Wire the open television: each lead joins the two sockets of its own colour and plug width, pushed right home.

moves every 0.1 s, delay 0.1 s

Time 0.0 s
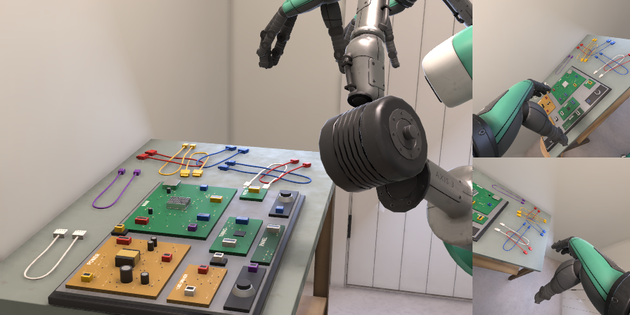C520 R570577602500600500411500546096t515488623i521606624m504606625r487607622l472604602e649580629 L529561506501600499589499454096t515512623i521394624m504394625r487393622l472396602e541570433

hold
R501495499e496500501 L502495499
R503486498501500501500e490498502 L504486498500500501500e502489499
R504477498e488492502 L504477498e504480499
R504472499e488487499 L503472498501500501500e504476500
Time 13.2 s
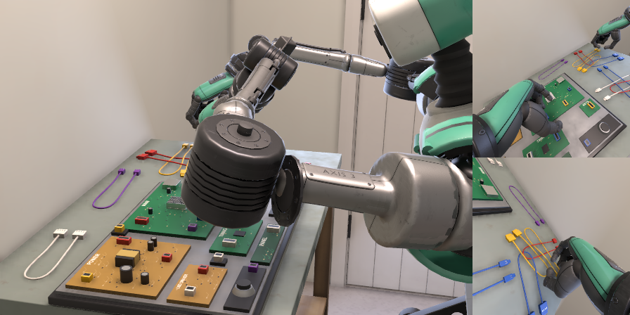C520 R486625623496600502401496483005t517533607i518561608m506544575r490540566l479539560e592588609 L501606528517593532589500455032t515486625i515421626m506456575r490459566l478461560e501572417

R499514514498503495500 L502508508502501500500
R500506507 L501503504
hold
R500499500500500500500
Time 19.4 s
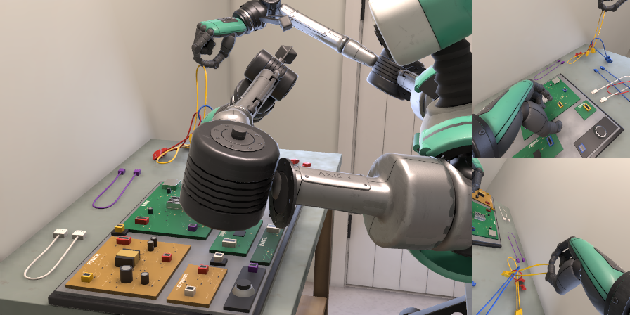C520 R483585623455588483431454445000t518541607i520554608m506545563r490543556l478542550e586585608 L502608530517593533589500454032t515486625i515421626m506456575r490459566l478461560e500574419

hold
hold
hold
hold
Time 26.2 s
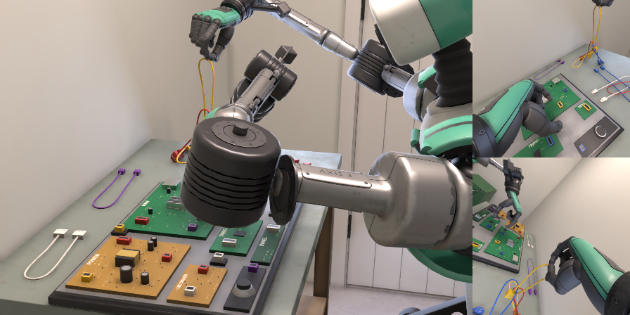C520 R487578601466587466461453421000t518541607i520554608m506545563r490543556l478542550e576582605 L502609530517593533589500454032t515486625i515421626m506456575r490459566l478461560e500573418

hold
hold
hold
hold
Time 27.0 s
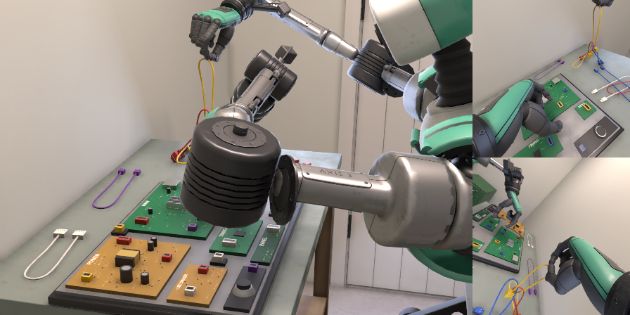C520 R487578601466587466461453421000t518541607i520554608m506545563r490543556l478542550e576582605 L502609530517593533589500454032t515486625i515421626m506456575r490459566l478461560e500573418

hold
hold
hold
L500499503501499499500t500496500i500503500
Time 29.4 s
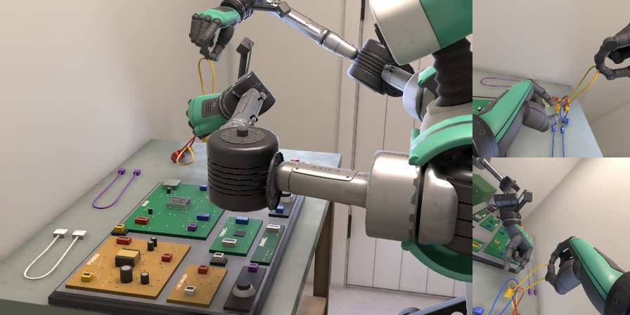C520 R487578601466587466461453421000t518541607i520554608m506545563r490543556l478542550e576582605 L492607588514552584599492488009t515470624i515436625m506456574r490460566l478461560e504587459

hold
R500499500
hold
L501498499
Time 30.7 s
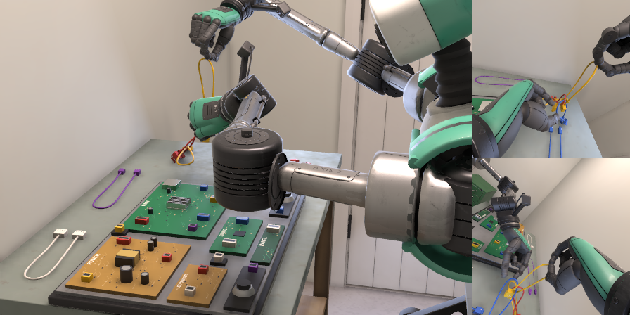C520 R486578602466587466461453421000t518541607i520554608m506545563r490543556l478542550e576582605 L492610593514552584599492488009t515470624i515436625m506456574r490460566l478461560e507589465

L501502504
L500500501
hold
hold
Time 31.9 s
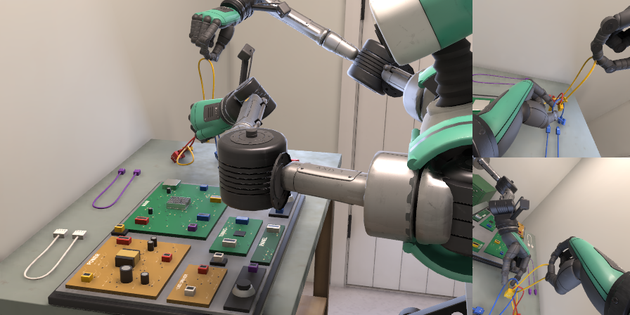C520 R486578601466587466461453421000t518541607i520554608m506545563r490543556l478542550e576582605 L492611595514552584599492488000t515463624i516441625m506456574r490460566l478461560e508589466

Lt500496500i500504500
Lt500496500i501504500
Lt500495500i501504500
Lt500495500i501504500
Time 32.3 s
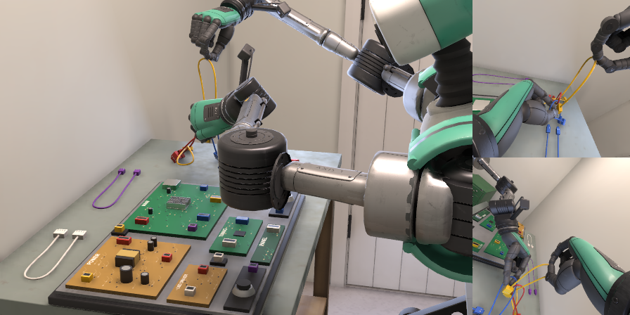C520 R486578601466587466461453421000t518541607i520554608m506545563r490543556l478542550e576582605 L492611595514552584599492488000t515459625i516445626m506456574r490460566l478461560e508589466

Lt500495500i500505500
Lt500495499i500506498
Lt500496499
Lt501491497i502509497l501500499
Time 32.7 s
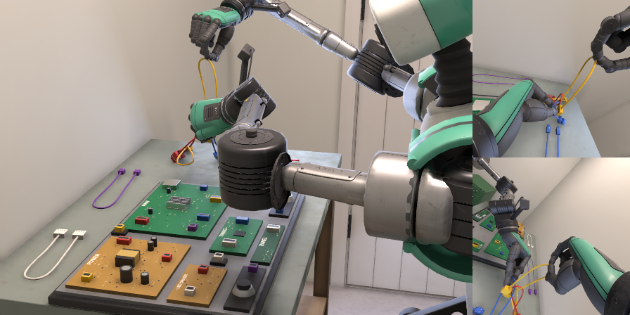C520 R486578601466587466461453421000t518541607i520554608m506545563r490543556l478542550e576582605 L492611595514552584599492488000t514458626i516448626m506456574r490460566l478461560e508589466

Lt501484495i502513495m500500497r500500497l501500497
Lt502480493i503516493
Lm500500497r500500497
R500500500 L501498500m500500497r500500497l501500497
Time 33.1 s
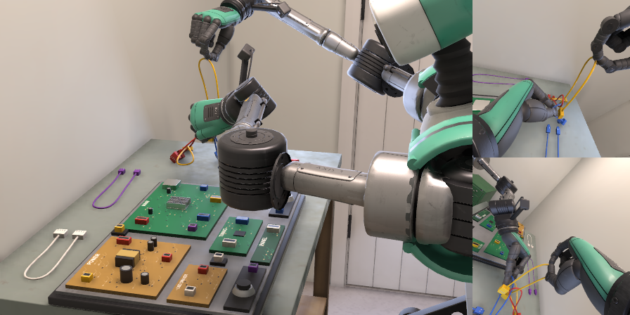C520 R486578601466587466461453421000t518541607i520554608m506545563r490543556l478542550e576582605 L492611595514552584599492488000t514459626i517451625m506456571r490460563l479461557e508589466

R500502500 L501496500m500500497
R501504499 L500494500m500500497r500500497
R502504499 L499494500m500500497r500500497l500500498
R504503499 L497495500m500500497l500500498
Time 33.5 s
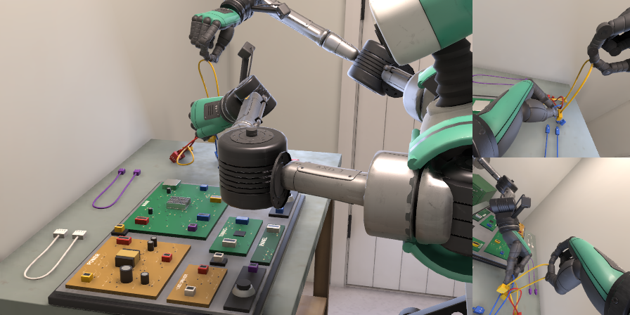C520 R487579601466587466461453421000t518541607i520554608m506545563r490543556l478542550e577583605 L492609595514552584599493488000t514460626i517451625m506456568r490460560l479461555e508588466

R507501498 L495497501m500500497r500499497l500500498
R509500497 L494498501m500500497l500499498
R509500498 L494499501
R506500498 Lm500499498r499499499
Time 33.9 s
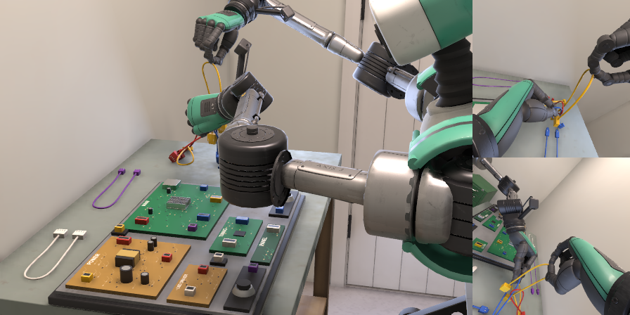C520 R489580601466587466461453421000t518541607i520554608m506545563r490543556l478542550e581584607 L490608595514552584599493488000t514460626i517451625m506456564r491459557l479460552e508588467

R502499499 Ll500499499
L500499500r499499499
Lr500498499l500499499
hold
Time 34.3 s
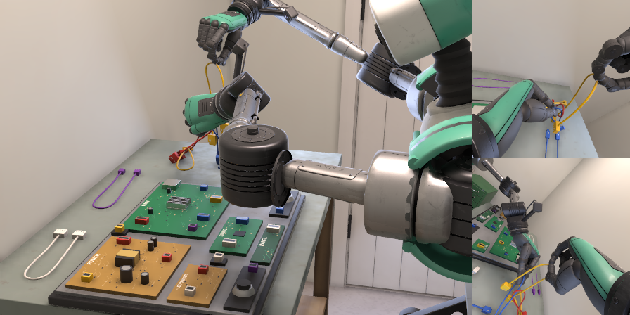C520 R490580600466587466460453421000t518541607i520554608m506545563r490543556l478542550e581584607 L489608595514552584599492488000t514460626i517451625m506455563r490458556l478459551e508588467

hold
hold
hold
hold
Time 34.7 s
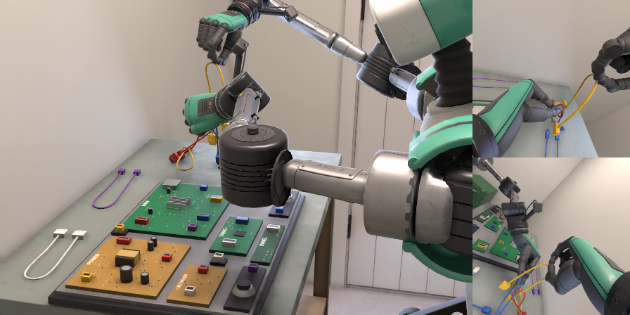C520 R490580600466587466461453421000t518541607i520554608m506545563r490543556l478542550e581584607 L489608595514552584599493488000t514460626i517451625m506455563r490457556l478459551e508588467

hold
hold
R500498501
R500496501
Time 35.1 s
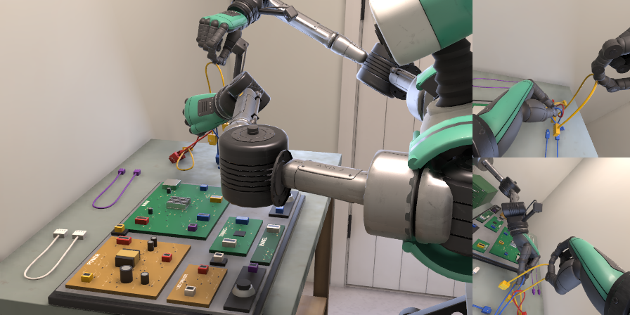C520 R490580600466587466461453421000t518541607i520554608m506545563r490543556l478542550e581584607 L489608595514552584599493488000t514460626i517451625m506455563r490457556l478459551e508588467

R499494502
R498493503
R497491505
R495490505
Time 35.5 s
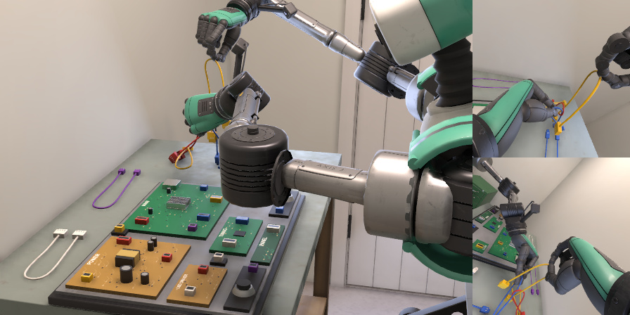C520 R490578602466587466460453421000t518541607i520554608m506545563r490543556l478542550e578582606 L489608595514552584599493488000t514460626i517451625m506455563r490457556l478459551e508588467

R494490505
R495490504
R496489504
R497488504
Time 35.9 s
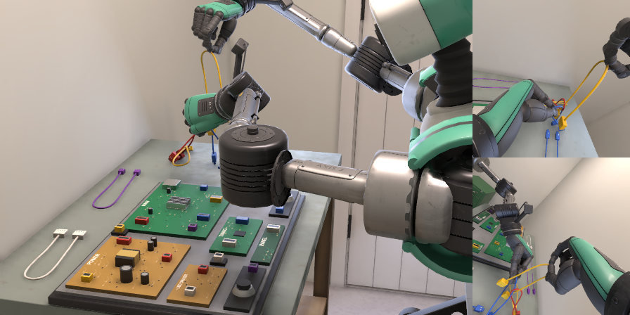C520 R487573604466587465461453421000t518541607i520554608m506545563r490543556l478542550e573579604 L489608595514552584599493488000t514460626i517451625m506455563r490457556l478459551e508588467

R499487503
R501486502
R501486502
R500487503
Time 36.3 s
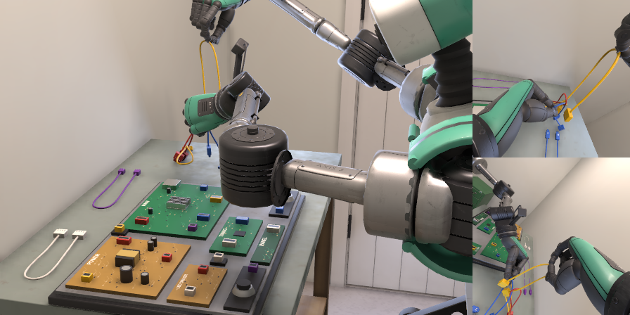C520 R487568605466587466461453421000t518541607i520554608m506545563r490543556l478542550e569575601 L489608595514552584599493488000t514460626i517451625m506455563r490457556l478459551e508588467

R500487503
R500487502
R501488502
R501490501
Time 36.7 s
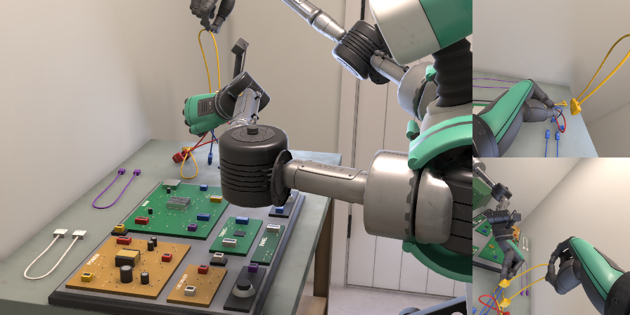C520 R487563606466587466461453421000t518541607i520554608m506545563r490543556l478542550e566570599 L489608595514552584599493488000t514460626i517451625m506455563r490457556l478459551e508588467

R501493501
R500495501
hold
hold
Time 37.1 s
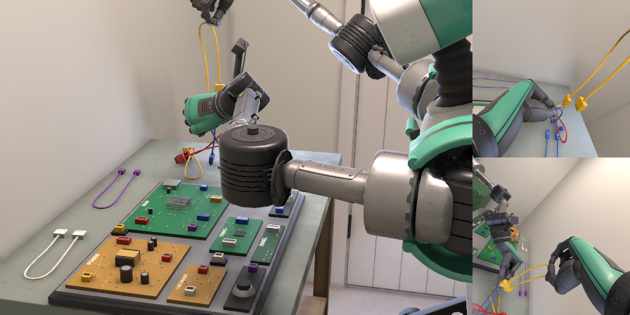C520 R487560607466587466461453421000t518541607i520554608m506545563r490543556l478542550e564568597 L489608595514552584599493488000t514460626i517451625m506455563r490457556l478459551e508588467

hold
hold
hold
hold
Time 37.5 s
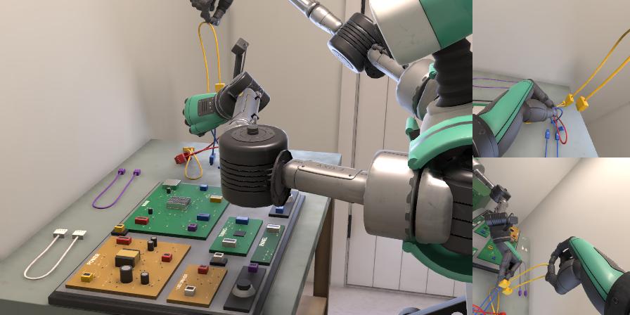C520 R487560607466587466461453421000t518541607i520554608m506545563r490543556l478542550e564568597 L489608595514552584599493488000t514460626i517451625m506455563r490457556l478459551e508588467

hold
hold
hold
hold
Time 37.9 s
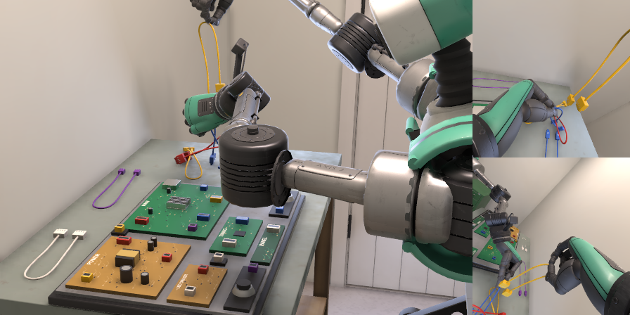C520 R487560607466587466461453421000t518541607i520554608m506545563r490543556l478542550e564568597 L489608595514552584599493488000t514460626i517451625m506455563r490457556l478459551e508588467

hold
hold
hold
L501502497499500500500e498496498
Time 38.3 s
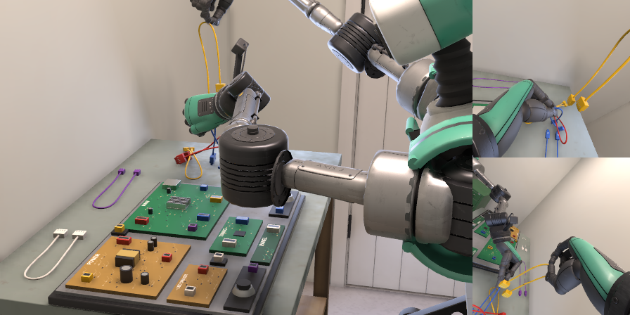C520 R487560607466587466461453421000t518541607i520554608m506545563r490543556l478542550e564568597 L489608595514552584599493488000t514460626i517451625m506455563r490457556l478459551e508588467

L501505494498501501500
L501510489497501501500
L502514486496502501500
L503518486494502502500
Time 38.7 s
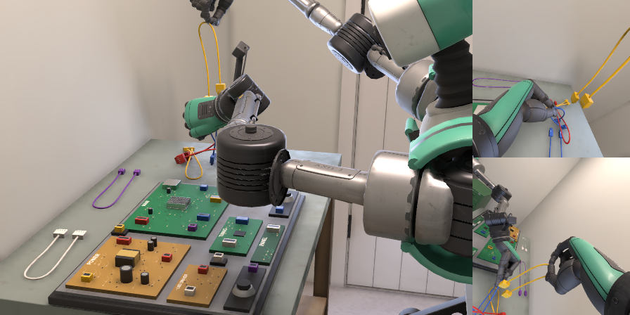C520 R487560607466587466461453421000t518541607i520554608m506545563r490543556l478542550e564568597 L490611592515555582599493487000t514460626i517451625m506455563r490457556l478459551e506588463

L503521487492503502500
L503522490491503502500
L503520493491503502500e500497500
L503515496493502502500
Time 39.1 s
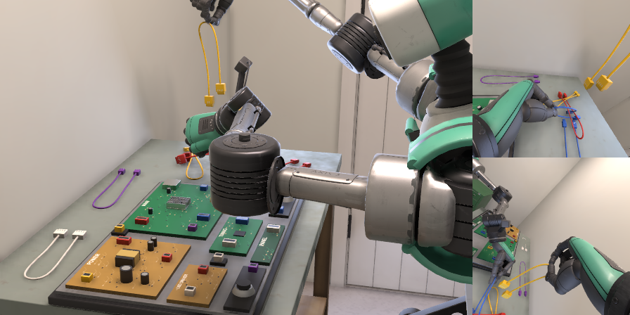C520 R487560607466587466461453421000t518541607i520554608m506545563r490543556l478542550e564568597 L491621587516564575599494484000t514460626i517451625m506455563r490457556l478459551e505589461

L502509497495501501500
L501505498
hold
hold
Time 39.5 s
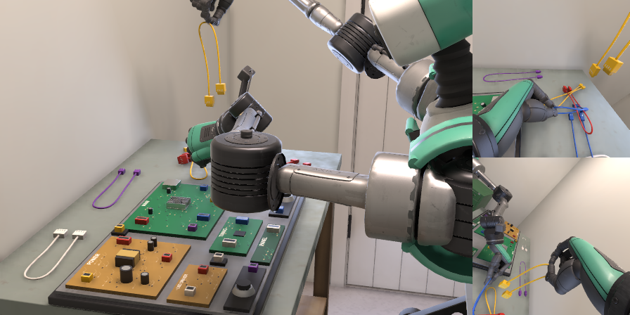C520 R487560607466587466461453421000t518541607i520554608m506545563r490543556l478542550e564568597 L492625586516569570598495483000t514460626i517451625m506455563r490457556l478459551e505588462

hold
hold
Lt502484495i502510496m500500501r500500501l500500501
Lt501502499i499493501m500501505r500500503l500500503
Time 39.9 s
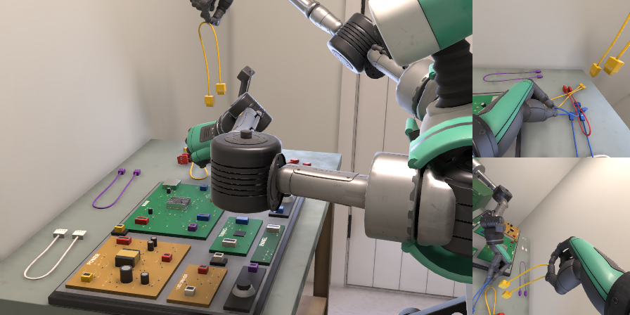C520 R487560607466587466461453421000t518541607i520554608m506545563r490543556l478542550e564568597 L492625586516569570598495483000t514460626i517451625m506455563r490457556l478459551e505588462

Lt501521499i498475501m500500506r500502508l501502507
Lt501527499i497472500m500502508r500502508l501502505
Lm500500507r500502506l500501503
Lt500512499r500501503l500500502
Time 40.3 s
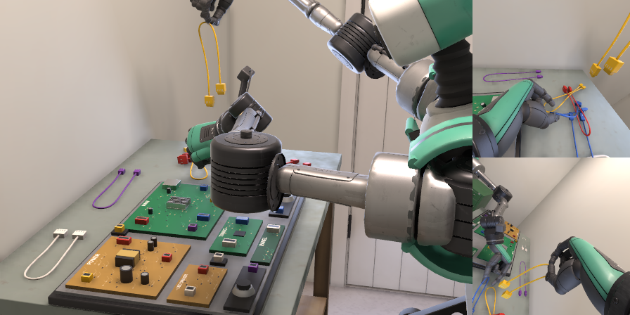C520 R487560607466587466461453421000t518541607i520554608m506545563r490543556l478542550e564568597 L492625586516569570598495483022t515479625i515427626m506457570r490459564l479460557e505588462

hold
Lm500500501r500500501
Ll500500501
hold
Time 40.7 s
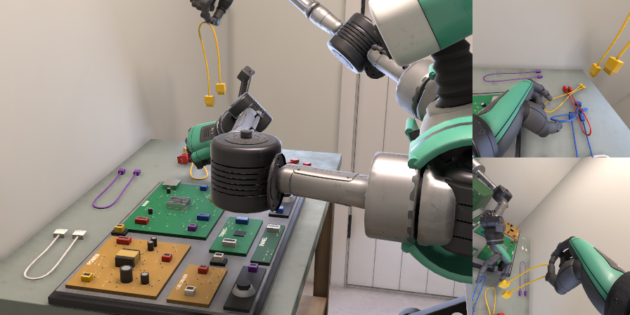C520 R487560607466587466461453421000t518541607i520554608m506545563r490543556l478542550e564568597 L492625586516569570598495483032t515486624i515421626m506456574r490460566l478460558e505588462

hold
Ll501500501
hold
hold
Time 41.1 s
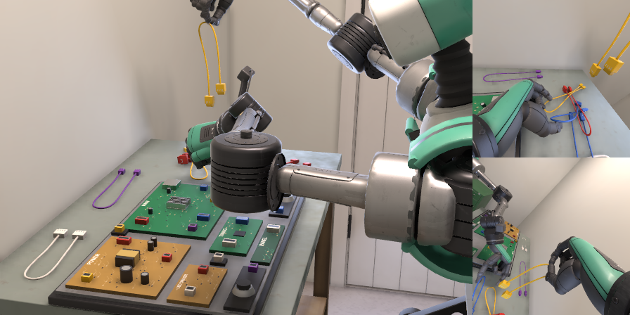C520 R487560607466587466461453421000t518541607i520554608m506545563r490543556l478542550e564568597 L492625586516569570598495483032t515486624i515421626m506456574r490460566l479460559e505588462

L500497498
L499493495
L498487490
L497480485
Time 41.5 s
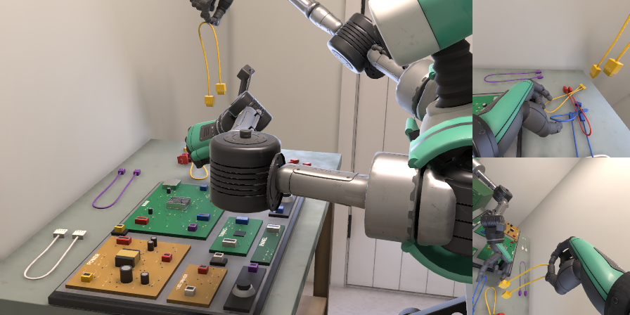C520 R487560607466587466461453421000t518541607i520554608m506545563r490543556l478542550e564568597 L491623584516569570598495483032t515486624i515421626m506456574r490460566l479460559e504587460

L497479485
L497483488e496489489
L499490493
L500495497
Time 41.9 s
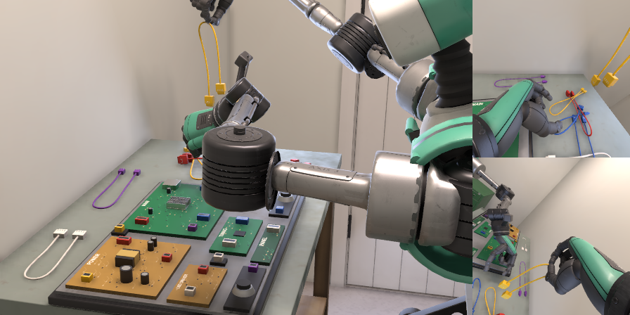C520 R487560607466587466461453421000t518541607i520554608m506545563r490543556l478542550e564568597 L490615579516569571598495483032t515486624i515421626m506456574r490460566l479460559e502583455

hold
hold
hold
hold
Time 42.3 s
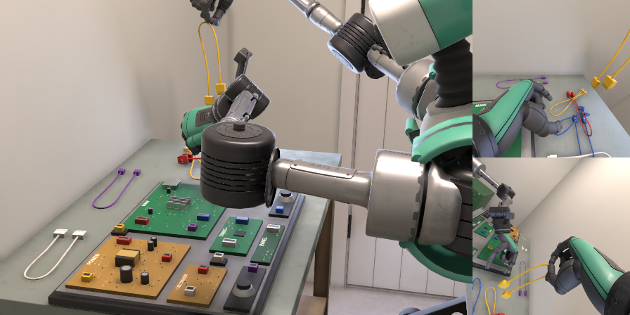C520 R487560607466587466461453421000t518541607i520554608m506545563r490543556l478542550e564568597 L490615578516569570598495483032t515486624i515421626m506456574r490460566l479460559e502583454

hold
hold
hold
hold
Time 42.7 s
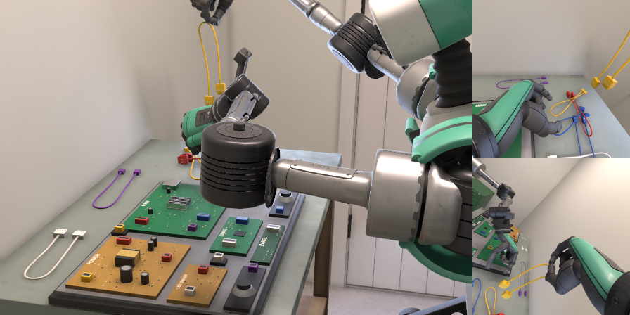C520 R487560607466587466461453421000t518541607i520554608m506545563r490543556l478542550e564568597 L490615578516569570598495483032t515486624i515421626m506456574r490460566l479460559e502583454

hold
hold
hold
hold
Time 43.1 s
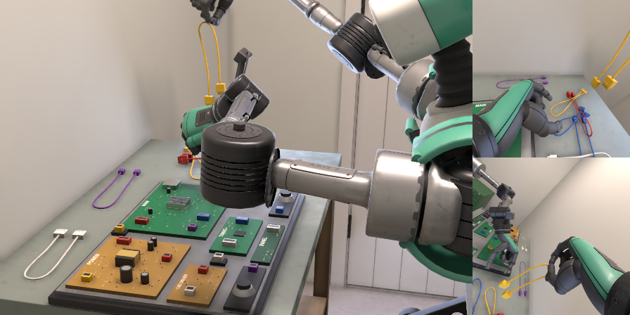C520 R487560607466587466461453421000t518541607i520554608m506545563r490543556l478542550e564568597 L490615578516569570598495483032t515486624i515421626m506456574r490460566l479460559e502583454

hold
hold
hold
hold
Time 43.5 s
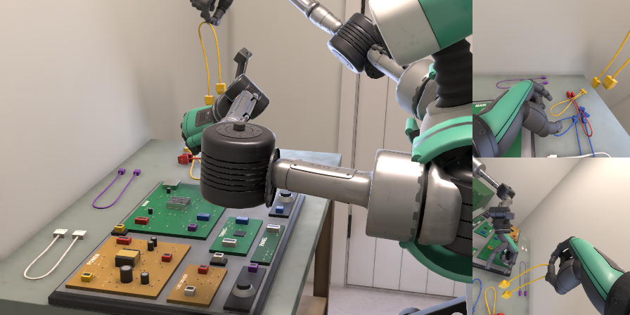C520 R487560607466587466461453421000t518541607i520554608m506545563r490543556l478542550e564568597 L490615578516569570598495483032t515486624i515421626m506456574r490460566l479460559e502583454

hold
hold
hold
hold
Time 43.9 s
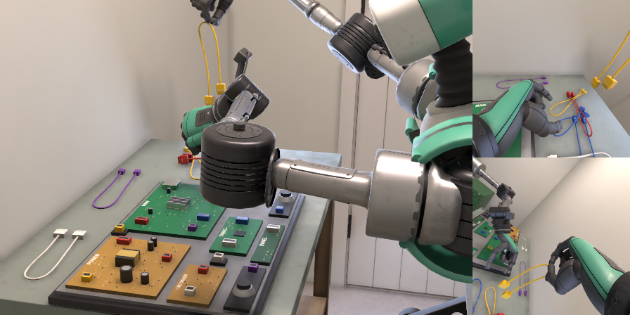C520 R487560607466587466461453421000t518541607i520554608m506545563r490543556l478542550e564568597 L490615578516569570598495483032t515486624i515421626m506456574r490460566l479460559e502583454

R502500496 L501499497499500501500
R503501492 L502499494498501501500
R506501486e519512514 L504498490497502501500
R508502480 L506497487496503501500
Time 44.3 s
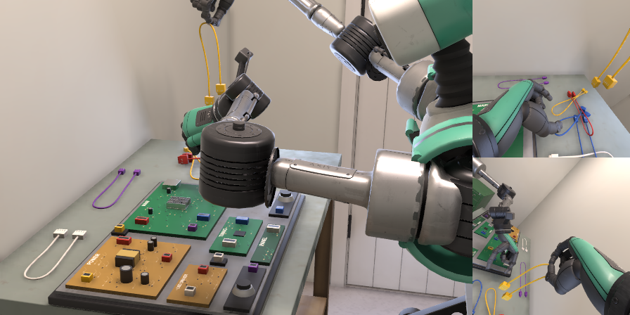C520 R488560605466587466461454421000t518541607i520554608m506545563r490543556l478542550e568572600 L490615577516571569598495482032t515486624i515421626m506456574r490460566l479460559e502582453

R511504473 L507497482495504502500
R513505468 L508497478494504503500
R515506461500499501500 L509496474493505503500
R518507455 L511495470491506503500e497486478
